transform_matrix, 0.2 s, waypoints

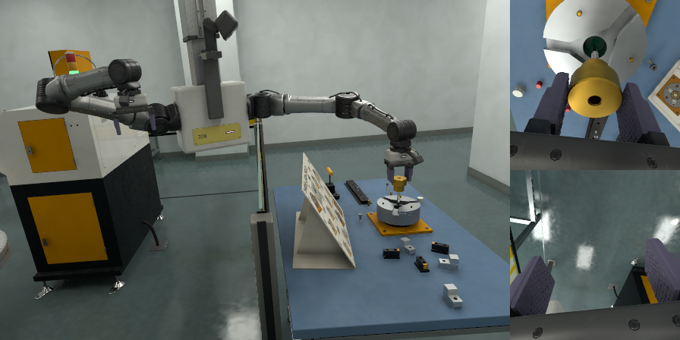R 364 -325 463, 0 0 -100, 0 -100 0, 94. L 578 536 185, 0 0 -100, -36 -93 0, 51. Base. Camera 1503 -335 628, -90 31 -30, 35 93 -9
right matrix: 1.000 0.000 0.000 0.364 0.000 -1.000 0.000 -0.325 0.000 0.000 -1.000 0.463; gripper: 0.094
left matrix: 0.934 -0.356 -0.005 0.578 -0.356 -0.934 0.001 0.536 -0.005 0.001 -1.000 0.185; gripper: 0.051
base: 0.000 0.000 0.000

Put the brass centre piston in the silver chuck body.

left matrix: 0.934 -0.357 -0.005 0.578 -0.357 -0.934 0.000 0.537 -0.005 0.002 -1.000 0.182; gripper: 0.041
